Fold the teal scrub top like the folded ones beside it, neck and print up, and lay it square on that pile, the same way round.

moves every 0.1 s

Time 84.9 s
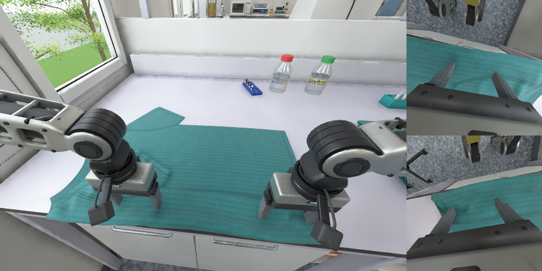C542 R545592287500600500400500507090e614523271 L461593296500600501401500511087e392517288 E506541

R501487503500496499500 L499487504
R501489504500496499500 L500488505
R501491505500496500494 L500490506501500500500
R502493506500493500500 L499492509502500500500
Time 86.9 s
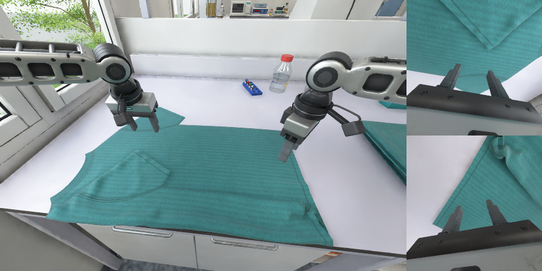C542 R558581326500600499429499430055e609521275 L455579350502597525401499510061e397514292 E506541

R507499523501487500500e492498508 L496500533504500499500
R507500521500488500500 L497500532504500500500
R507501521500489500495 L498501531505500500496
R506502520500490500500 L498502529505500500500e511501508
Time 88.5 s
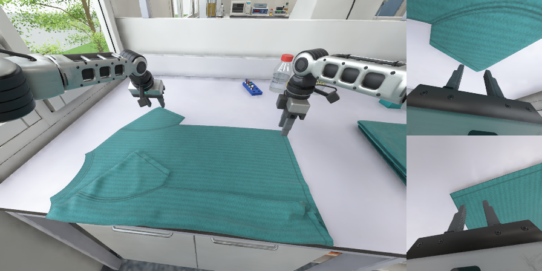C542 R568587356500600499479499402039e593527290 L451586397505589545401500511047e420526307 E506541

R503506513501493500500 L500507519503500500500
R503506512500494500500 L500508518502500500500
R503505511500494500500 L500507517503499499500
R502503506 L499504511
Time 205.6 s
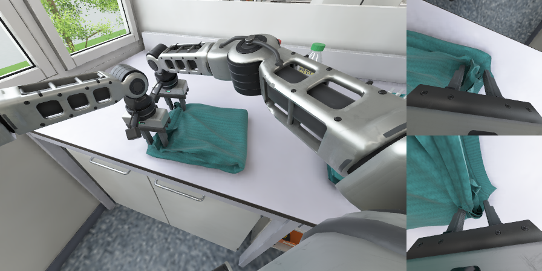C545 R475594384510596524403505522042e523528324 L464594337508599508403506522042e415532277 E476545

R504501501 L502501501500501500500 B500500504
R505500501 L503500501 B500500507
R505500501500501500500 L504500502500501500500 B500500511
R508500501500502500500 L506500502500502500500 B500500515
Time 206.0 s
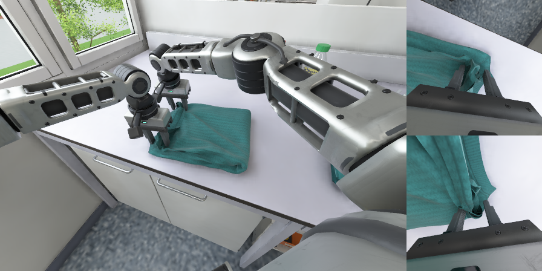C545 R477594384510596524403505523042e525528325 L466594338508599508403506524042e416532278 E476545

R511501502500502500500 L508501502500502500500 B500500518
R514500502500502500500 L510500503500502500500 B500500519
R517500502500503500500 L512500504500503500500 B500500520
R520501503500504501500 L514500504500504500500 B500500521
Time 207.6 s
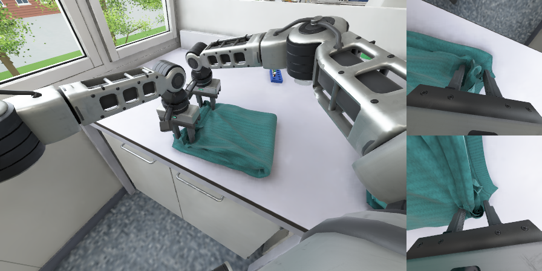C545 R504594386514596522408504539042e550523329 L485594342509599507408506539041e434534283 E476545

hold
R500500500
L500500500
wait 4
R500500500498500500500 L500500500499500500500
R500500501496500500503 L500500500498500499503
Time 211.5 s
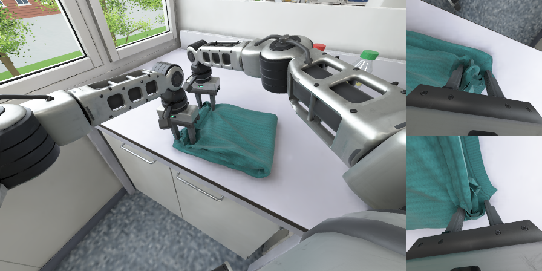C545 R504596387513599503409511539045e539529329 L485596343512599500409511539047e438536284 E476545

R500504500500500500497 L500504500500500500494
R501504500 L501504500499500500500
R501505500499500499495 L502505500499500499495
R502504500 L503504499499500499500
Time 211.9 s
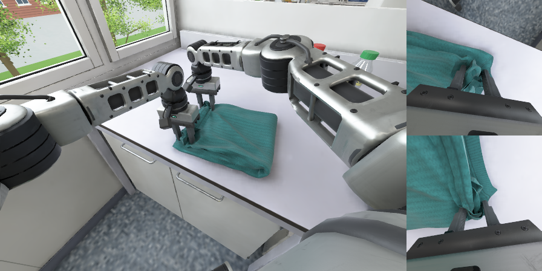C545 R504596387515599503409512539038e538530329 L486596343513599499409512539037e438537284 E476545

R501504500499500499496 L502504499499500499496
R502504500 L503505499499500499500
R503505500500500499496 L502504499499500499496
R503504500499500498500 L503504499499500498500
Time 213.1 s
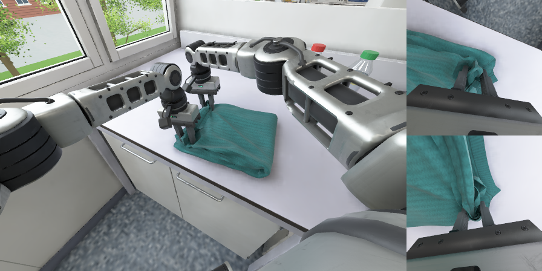C545 R505596387519598502410517539032e537530328 L487596342517598497410517539034e438537284 E476545

R498505502504499502500 L496505502501500504500
R496505502503499501508 L495505503500500503509
R496505502503500500500 L494505503500500502500
R496505502503500500507 L494505503500500501508
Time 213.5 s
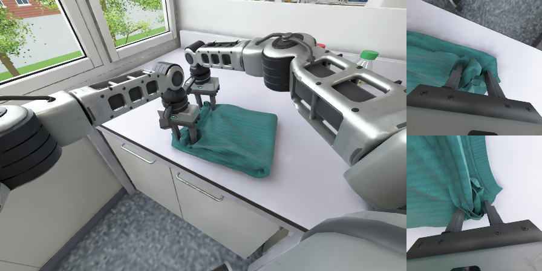C545 R504596387517598507409513539046e540529329 L486596342513599499409512539050e438537284 E476545

R496505502503500500500 L494505503500500501500
R496505503503499499508 L494505503500500501509
R496506503503499499500 L493505503
R497506502503500499500 L493506503
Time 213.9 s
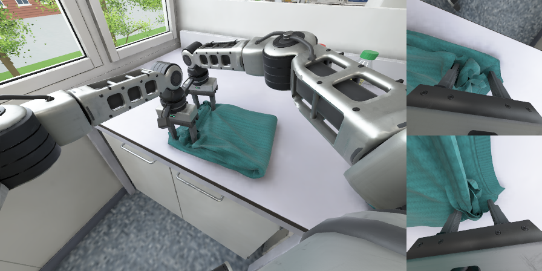C545 R502595388518598512409512539059e540528329 L484596343512599500409511540065e438536284 E476545

R498506501
R499506501500500499500
hold
hold
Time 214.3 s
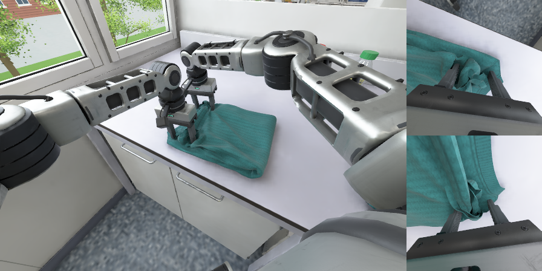C545 R502595388518597514409512540059e539528329 L483596344512599500409511540065e438537284 E476545

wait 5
L498507501
hold
hold
L498506500
hold
hold
hold
R500506501500499500500 L498508501499499500500
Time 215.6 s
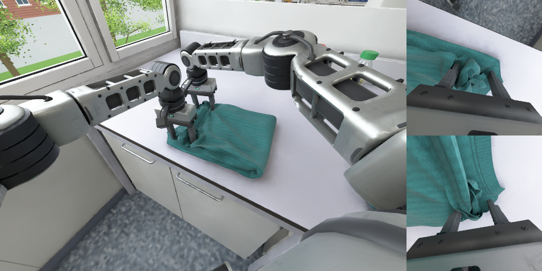C545 R502595388518597514409512540059e539528329 L483596344512599500409511540065e437537284 E476545

R500507501 L499508501500499501500
R500508501500500501500 L499509501
hold
L498508500499500500500
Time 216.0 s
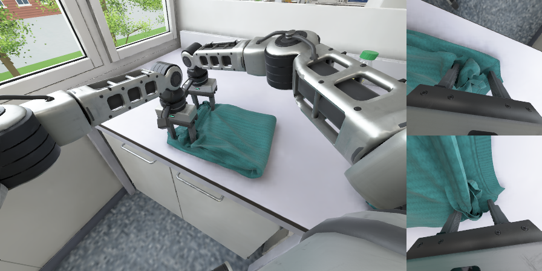C545 R502596388517598514409510539059e541528329 L483596344510599501409509539065e438536284 E476545

R500508501
L498509501
hold
hold
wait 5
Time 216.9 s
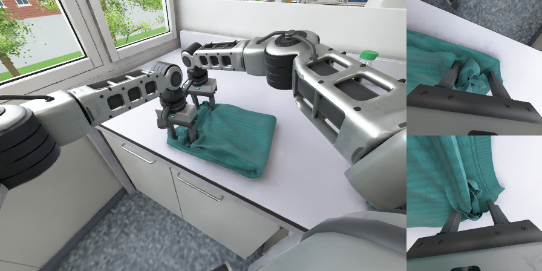C545 R502596388517597514409510539059e540528329 L483596344510599501409509540065e438536284 E476545

R501508501500500500496 L499508500499499500495
R502508501499500499500 L500508500
R503508500499499498496 L501508500498499499496
R503508500 L502509499
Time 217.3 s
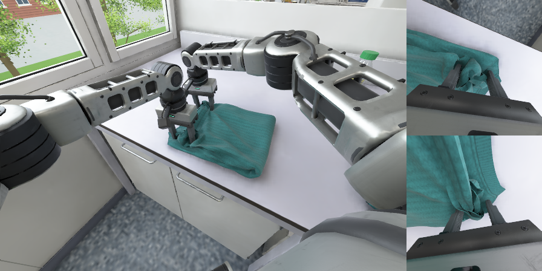C545 R502596388518597514409511539052e540528329 L484596344510599501408509539057e438537284 E476545

R503508500499500499496 L502508499499500499495
R504508500 L503508499499500498500
R504508500499500498495 L503508499499500498495
R505508499
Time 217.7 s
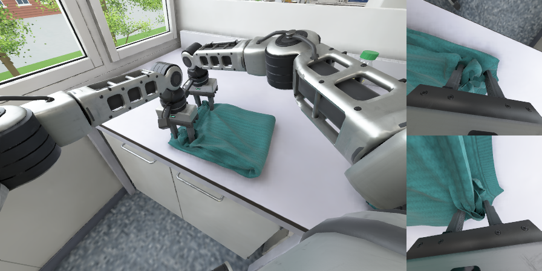C545 R503596388519597514409512539043e541528329 L484596343512599500408511539048e438537284 E476545

R504508500499500498497 L503508499498500498496
R505508500498500498500 L504508498
hold
R504509500 L503508499
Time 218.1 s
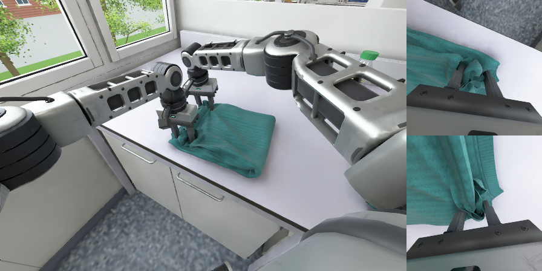C545 R504596388520597513409514539040e540528329 L485596343513599500408512538044e438537284 E476545

hold
hold
hold
R504508500499500498496 L503508499498500499495
R505508499 L504508499498501498500
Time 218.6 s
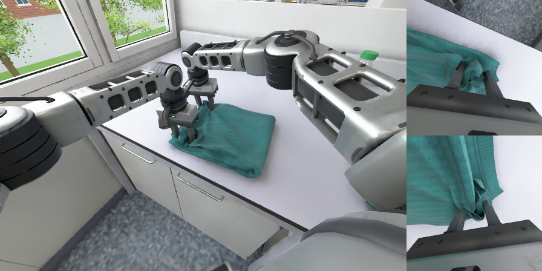C545 R504596388521597513409514539037e540528329 L485596343513599499408512538044e438537284 E476545

R505508499498501497495 L504507498498501497490
R505507500498501497500 L503507498498501497500
R504507500498500497496 L503506499498500497495
R505507499499500497500 L504506498
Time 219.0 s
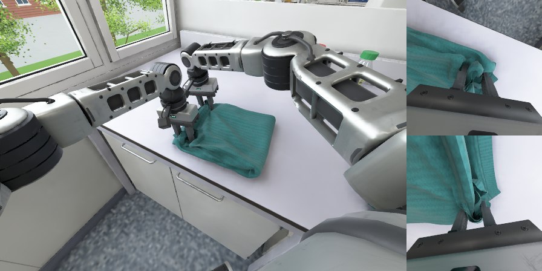C545 R505595387523597511409517539029e539528329 L486596343517599498409516539031e438538284 E476545

R504506499499500497495 L503506499499500498494
R505506499498500496500 L504506499498500497500
R504506499498500496495 L503506498498500496494
R505507499498500495500 L504506498498500496500
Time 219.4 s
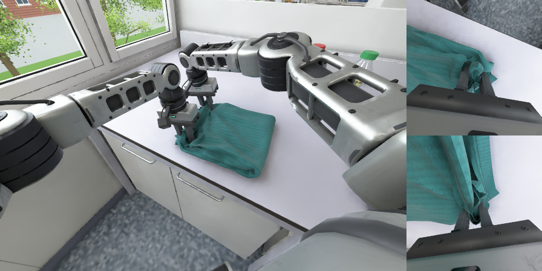C545 R505595386527596510410522538021e537528328 L487596342520598497410520539022e437538283 E476545

R505506500498501495495 L503506498497500496494
R505506500497501495500 L504506498497500496500
R505506499497500494494 L504506498497500495493
R505506499 L504506498497500495500
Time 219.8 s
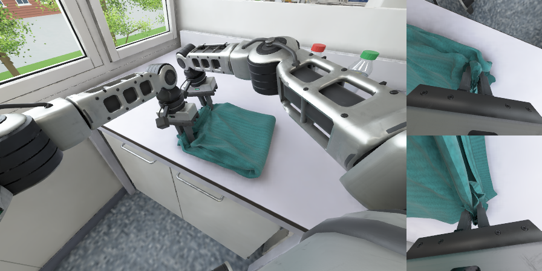C545 R506595386534594507412529538013e532530327 L488596342527596494412527538014e437540283 E476545

R505506499499500498494 L503506498497500496493
R504506500499500499494 L503506498498500498493
L501507499498500500494
R502505500 L501507499499500500494
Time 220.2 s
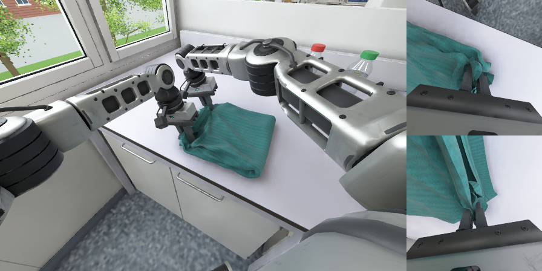C545 R507595386535593507412531537008e532530327 L489596341530595492413531537010e437541283 E476545

L500507499499500500495
R502506501 L500507499
hold
hold
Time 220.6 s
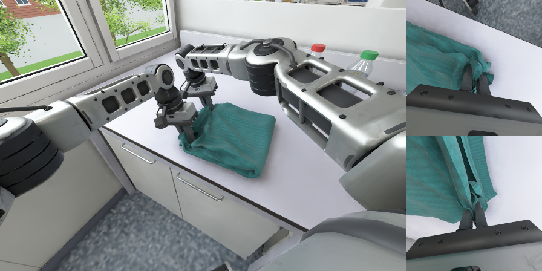C545 R507595386536593507412531537008e532530327 L489595341531595493413531538010e437541283 E476545

hold
hold
hold
L500506499
hold
L500507499
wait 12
L500506499
hold
L500507499
hold
hold
hold
hold
hold
hold
hold
hold
hold
L500506499
hold
L500507499
R502505501
hold
hold
R502506501
hold
hold
hold
hold
hold
hold
L500506499
hold
hold
R502503501 L500504499499500502500
R502499501500500501500 L500500499500500502500
R502495501501500502500 L500496499501500503500
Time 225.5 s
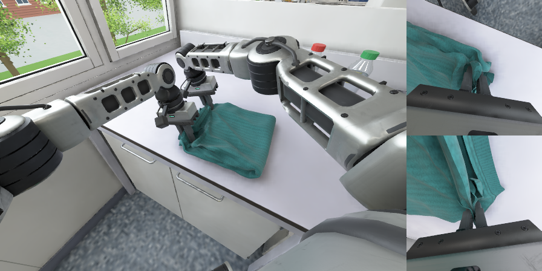C545 R507595386535593506412530537007e533530327 L489595341530595493412530538010e437540283 E476545

R502492501501500503500 L500493499501499503500
R502488501502500504500 L500489499501499503500
R501486501502499504500 L500486500501499503500
R502485500502499503500 L501485500502499504500
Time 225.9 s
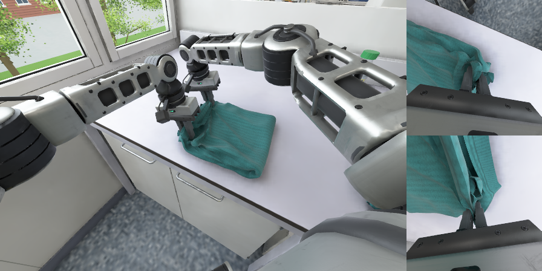C545 R508589386530595509410524537007e539525328 L489590341524597495410524537010e436537283 E476545

R502484500501500504500 L502484500503499504500
R502483500501500504500 L502483499503500504500
R502483500502500504500 L501483500502500503500
R503484500502501503500 L502483499502500503500
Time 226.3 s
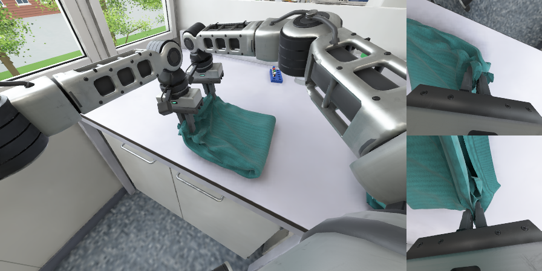C545 R509582386524596512409518538007e545521328 L490582341519598499409518538010e436533283 E476545

R503484500501501503500 L502484499502500503500
R503485499501501503500 L502485499502501503500
R504485499501501503500 L502486499502501503500
R504487499501500503500e511490498 L503487499502500503500
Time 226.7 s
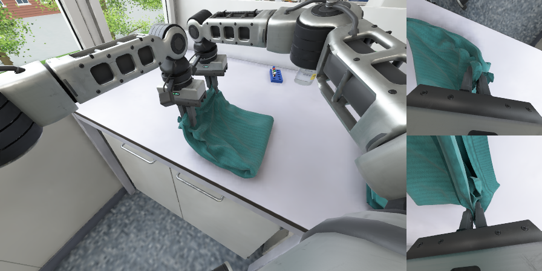C545 R510575385520597513409514539007e550518328 L491576340515599502409513539010e437528283 E476545

R503489499501500503500 L503489500501500502500
R503491500 L502490500501500502500
R502493500501501502500 L501493500
R501496500 L500496500501500501500
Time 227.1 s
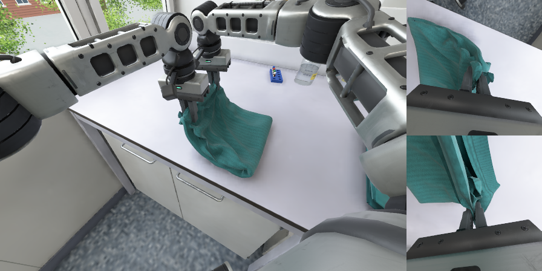C545 R511572385517597514409510540007e553515327 L492572340513599504409510539010e438526283 E476545

hold
L500500500
hold
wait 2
R501496500 L500495500e500493499
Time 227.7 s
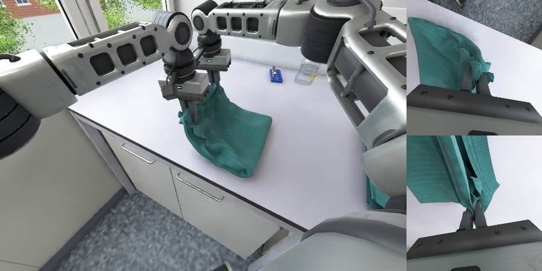C545 R511572385517597514409510540007e554514327 L492572340512599504409510539010e438525283 E476545

R501491499500500501500 L499491499501501501500
R502487499501501503500 L499487499502501502500
R502486499501501503500 L499486499502501503500
R503485499501501503500 L500484499501501503500
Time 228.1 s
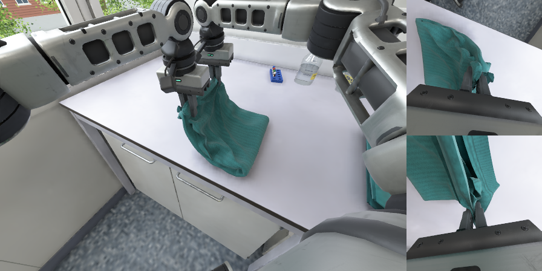C545 R512567385515598515409508541007e556512327 L491568340511599506409507540010e438521283 E476545

R502483499501501503500 L500482499501502503500
R502481499501502503500 L499481499502502503500
R502480499501502504500 L498480499503502503500
R502479499502502504500e508489496 L498479500502502503500
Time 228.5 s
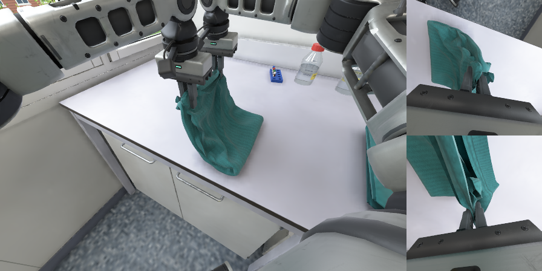C545 R513559384510598516410502543007e559510325 L491559339506599509410502543009e439516282 E476545

R503478499502502504500 L499477500502502504500
R503477498501502504500 L499477499503502504500
R502477498501502505500 L499477500503502504500
R500476499502502505500 L498476500503502504500
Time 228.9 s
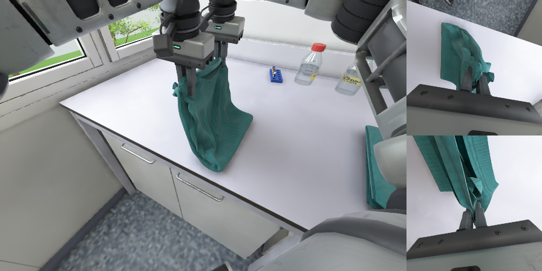C545 R514549383504598518411495545007e563506324 L491549340501599512411495546009e442511281 E476545

R500477499502502505500 L499476500503502505500
R500476499503503506500 L498476501504503506500
R499477499503504507500 L498476501504504507500
R498476499504504508500 L496476502505504507500
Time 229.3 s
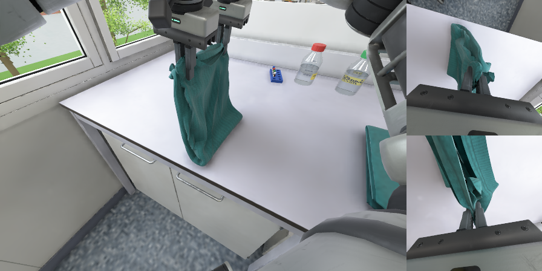C545 R513539383496597522414486549007e566503322 L490539340493598518414485549009e446505280 E476545

R499477499504504508500e510491494 L495477502505505507500
R499477500504504508500 L494477503505505507500
R498478500504505508500 L493478503505504508500
R498479499503504508500 L492479503505504508500e505485493
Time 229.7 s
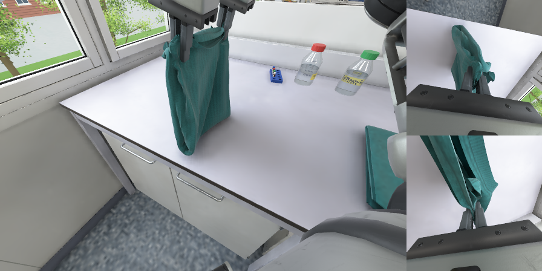C545 R513530383487595528419474552007e570500320 L488530341486596525419475553009e448499277 E476545

R499480499503504507500 L492480503504504507500
R499481499504504507500 L491480504504504506500
R498482499504504507500 L492482504504504506500
R499483500503503506500 L492483504504504506500
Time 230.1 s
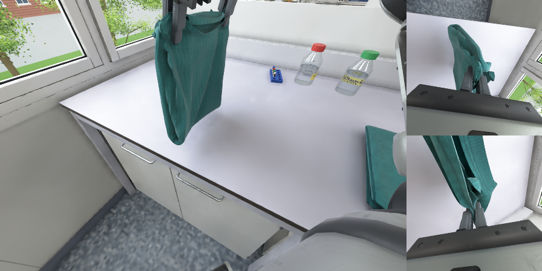C545 R512521382478591534426462556007e573499318 L484521343477592533426462556009e450494275 E476545

R499484500503503506500 L492484504504504506500
R499485500503503506500 L491486504504503506500
R499487499502503505500 L492487503503503505500
R499489499502503505500 L494488503503503504500
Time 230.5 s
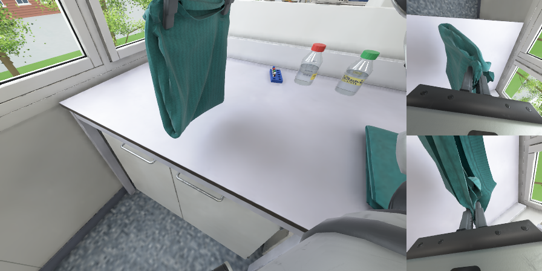C545 R512514382473588539432454557007e574498317 L480515344472588538433454558009e450491273 E476545

R499490500502502504500 L494489503503502504500
R499491500502502504500 L495491502502502504500
R499492500 L496493502502502503500
R500496500501501502500
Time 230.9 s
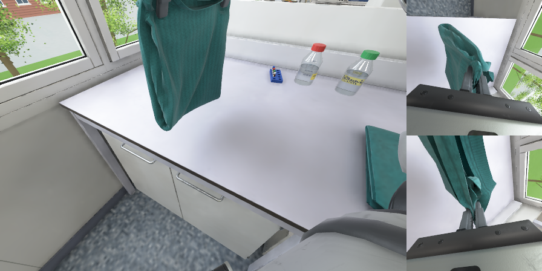C545 R511511382469585542437449558007e576498316 L478511345469585542437448558009e450490272 E476545

L499499500
hold
hold
hold
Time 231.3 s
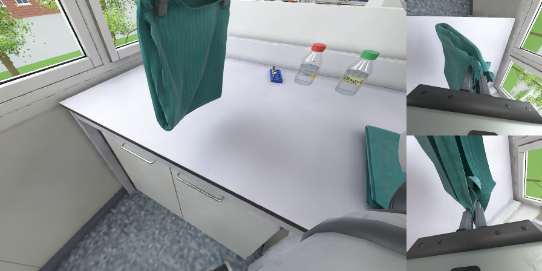C545 R511510382468585542437448558007e576498316 L478510345469585543437448558009e449490272 E476545

hold
hold
hold
hold
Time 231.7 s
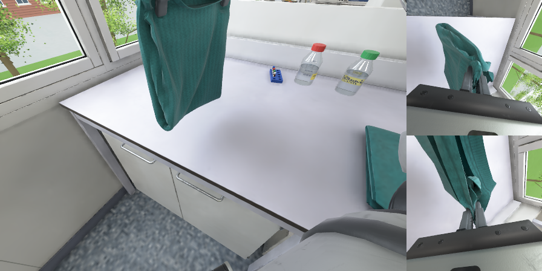C545 R511510382468585542437448558007e576498316 L478510345469585543437448558009e449490272 E476545

hold
hold
hold
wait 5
B500500498
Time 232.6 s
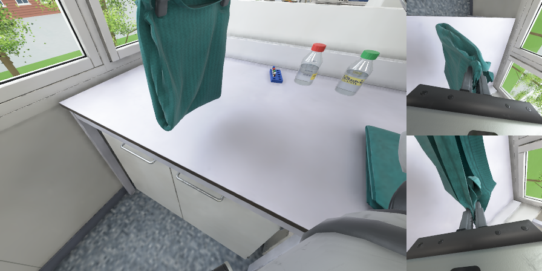C545 R511511382468585542437448558007e576498316 L478510345469585543437448558009e450490272 E476545

B500500493
B500500485
L500499500500500501500 B500500477
B500500469
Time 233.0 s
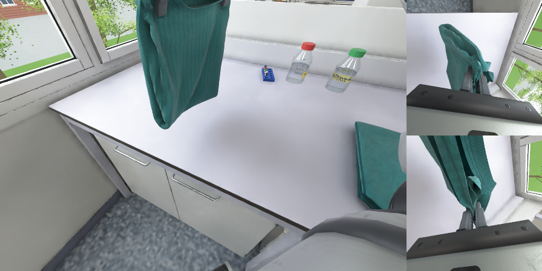C545 R511510382468585542437448558007e575498317 L478510345469585543437448558009e449490272 E476545

R502499500 L501500500 B500500462
B500500455
L501500500 B500500448
R501500500 B500500442
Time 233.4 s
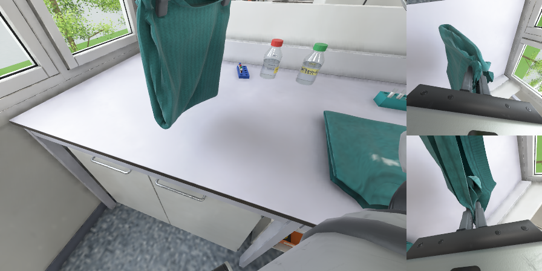C545 R512510382468585542437448558007e574498317 L478510346469585543437448558009e449490271 E476545

L501500500500501500500 B500500437
B500500432
B500500427
B500500423
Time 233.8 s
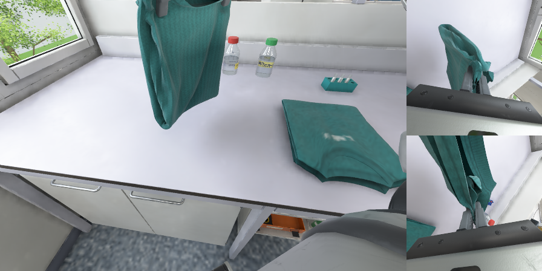C545 R512510382468585542437448558007e574498318 L478511346469585543438448558009e449490271 E476545

L501499499 B500500421
R501500499 B500500419
B500500417
R501499500 B500500416
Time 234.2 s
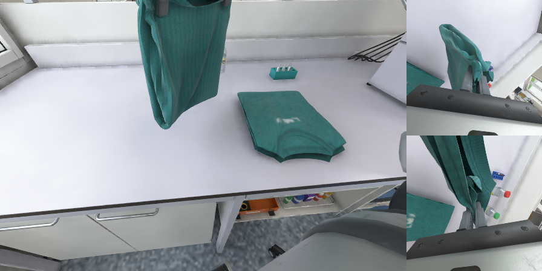C545 R512511382468585542437448558007e574498318 L479510345469585543438448558009e449490271 E476545

B500500416
B500500417
B500500418
B500500421
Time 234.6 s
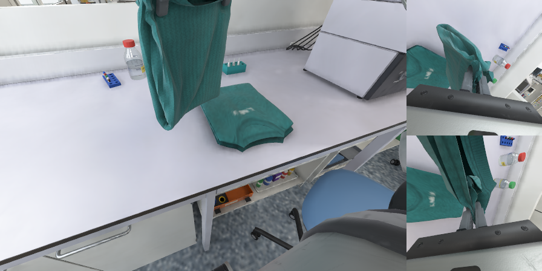C545 R512510382468585542437448558007e574498318 L479510346469585543438448558009e449490271 E476545

B500500424
B500500428
B500500432
R499500500 B500500438
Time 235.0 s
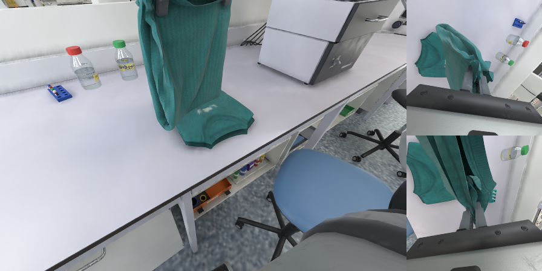C545 R512510382468585542437448558007e577498316 L479510346469585543438448558009e450490272 E476545

L499500500 B500500444
B500500450
B500500456
B500500463
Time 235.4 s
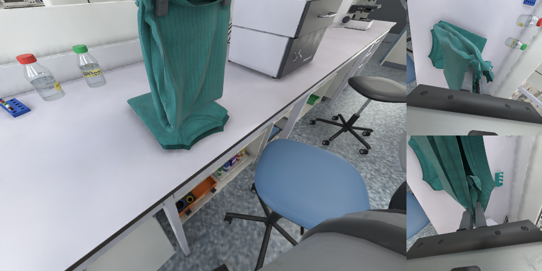C545 R512510382468585542437448558007e575498317 L478510346469585543438448558009e449490272 E476545

R499500500 L499500499 B500500470
B500500478
B500500486
R499500500 L499500500499500500500
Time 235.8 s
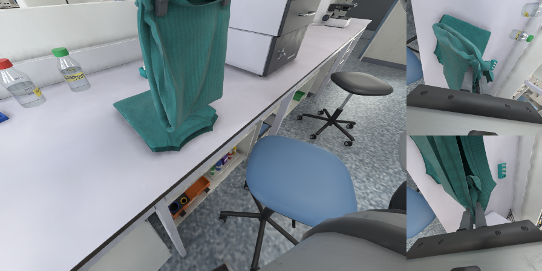C545 R512510382468585542437448558007e576498316 L478510345469585543438448558009e449490272 E476545

hold
hold
hold
R500499500
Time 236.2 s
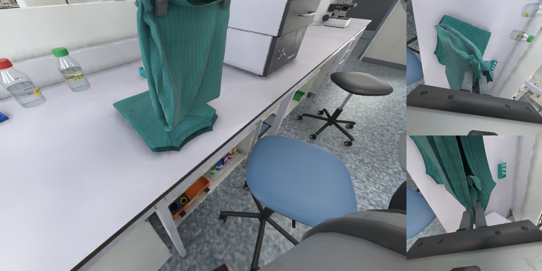C545 R511511382468585542437448558007e576498316 L478510346469585542437448558009e450490272 E476545

hold
hold
hold
hold
